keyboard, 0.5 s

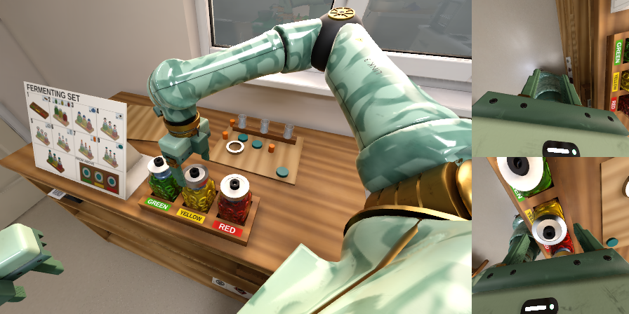R -105 351 310, 1 100 -1, 47 1 88, 88. L -321 351 70, -12 98 12, 71 0 71, 40. Base. Head -40 45. Camera 519, 0 71 71, 100 0 0

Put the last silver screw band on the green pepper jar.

R> d35 r5 w87 q12
